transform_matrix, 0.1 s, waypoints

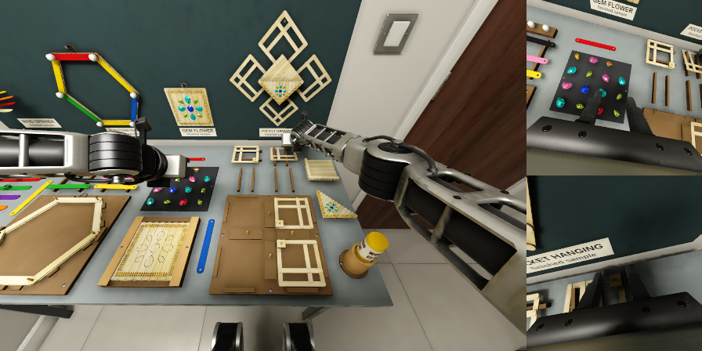R 738 -126 24, 69 0 -72, 0 -100 -1, 41. L 461 226 133, 62 0 -79, -1 -100 0, 42. Base. Head 0 46. Camera 120 0 471, 70 0 -72, 0 -100 0
right matrix: 0.724 -0.001 0.690 0.738 -0.006 -1.000 0.004 -0.126 0.690 -0.007 -0.724 0.024; gripper: 0.041
left matrix: 0.787 -0.007 0.616 0.461 -0.007 -1.000 -0.003 0.226 0.616 -0.002 -0.787 0.133; gripper: 0.042
base: 0.000 0.000 0.000
head: -0.001 0.799

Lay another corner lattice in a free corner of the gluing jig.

right matrix: 0.726 -0.008 0.687 0.737 -0.011 -1.000 0.000 -0.127 0.687 -0.007 -0.726 0.020
left matrix: 0.787 -0.006 0.617 0.462 -0.006 -1.000 -0.002 0.225 0.617 -0.002 -0.787 0.132
head: 0.000 0.797
